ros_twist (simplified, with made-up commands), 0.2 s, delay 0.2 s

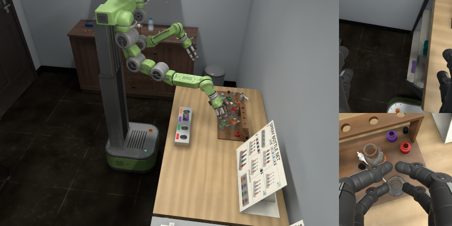R 737 -403 122, 59 -16 -79, -26 -97 0, 2, tips 18 -11 144, 18 7 143, -18 17 146, -18 -17 146. L 498 217 204, 58 9 -81, 15 -99 0, 126, tips 18 74 147, 18 -74 147, -18 -74 147, -18 74 147. Base. Camera 524 -1756 1254, -8 76 -65, 99 12 2

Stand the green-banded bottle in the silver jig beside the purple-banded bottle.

right_twist: {linear: {x: 0.000, y: 0.000, z: 0.000}, angular: {x: 0.00, y: 0.00, z: 0.00}}
right_gripper: {position: 0.000}
right_thumb: {thumb_x: 0.000, thumb_y: 0.009, thumb_z: -0.001}
right_index: {index_x: 0.000, index_y: -0.007, index_z: -0.005}
right_middle: {middle_x: 0.000, middle_y: -0.009, middle_z: -0.004}
right_ring: {ring_x: 0.000, ring_y: 0.009, ring_z: -0.004}
left_twist: {linear: {x: 0.000, y: 0.000, z: 0.000}, angular: {x: 0.00, y: 0.00, z: 0.00}}
left_gripper: {position: 0.126}
left_thumb: {thumb_x: 0.000, thumb_y: 0.000, thumb_z: 0.000}
left_index: {index_x: 0.000, index_y: 0.000, index_z: 0.000}
left_middle: {middle_x: 0.000, middle_y: 0.000, middle_z: 0.000}
left_ring: {ring_x: 0.000, ring_y: 0.000, ring_z: 0.000}
cmd_vel: {linear: {x: 0.000, y: 0.000}, angular: {z: 0.00}}
